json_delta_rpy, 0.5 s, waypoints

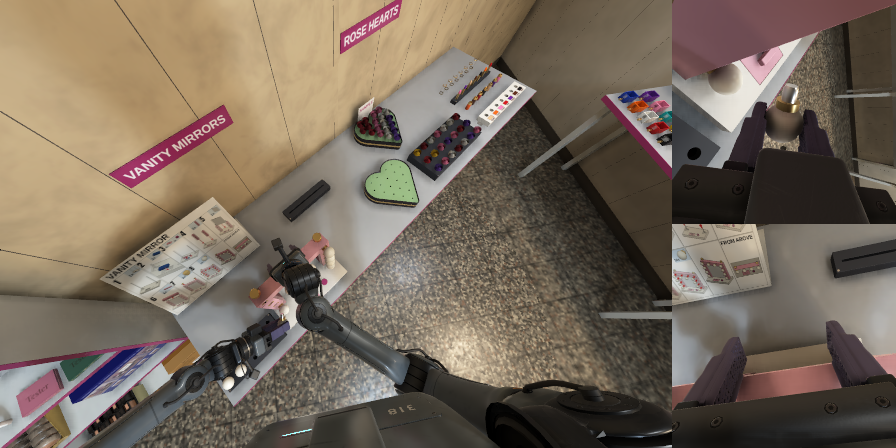R 411 131 279, 51 35 -78, 57 -82 0, 80. L 217 179 138, 32 -74 -59, -33 -67 66, 35. Base. Head -10 68. Camera 216 -10 988, 37 -6 -93, -17 -98 0

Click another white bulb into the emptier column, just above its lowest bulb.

{"right": {"position": {"x": -2.6, "y": -1.8, "z": -3.9}, "rotation": {"roll": -0.3, "pitch": 0.1, "yaw": 0.1}, "grip": 0.84}, "left": {"position": {"x": 24.9, "y": -8.5, "z": -8.0}, "rotation": {"roll": -23.4, "pitch": 23.7, "yaw": 22.6}, "grip": 0.00}, "base": {"forward": -0.2, "left": -0.4, "turn_left": 0.0}, "head": {"pan": 0.1, "tilt": 0.0}}
